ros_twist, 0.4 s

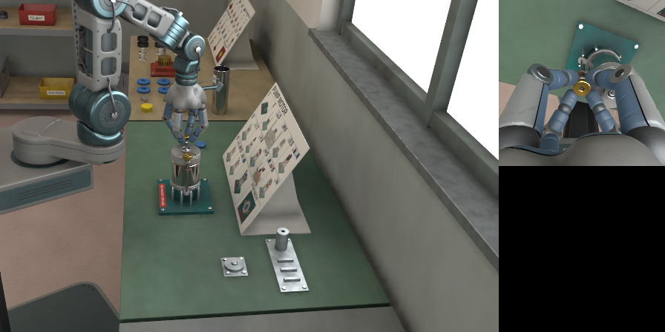R 422 -103 178, 0 0 -100, -82 -58 0, 22, tips 0 -20 157, 20 0 158, 0 21 158, -21 0 157. Base. Camera -338 -1310 919, 55 66 -50, 80 -60 8

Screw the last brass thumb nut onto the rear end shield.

twist: {linear: {x: -0.001, y: 0.000, z: 0.000}, angular: {x: -0.01, y: 0.00, z: 2.05}}
gripper: {position: 0.033}
thumb: {thumb_x: 0.000, thumb_y: -0.012, thumb_z: 0.000}
index: {index_x: 0.009, index_y: 0.000, index_z: -0.002}
middle: {middle_x: 0.000, middle_y: 0.007, middle_z: 0.000}
ring: {ring_x: -0.011, ring_y: 0.000, ring_z: 0.001}
cmd_vel: {linear: {x: 0.000, y: 0.000}, angular: {z: 0.000}}
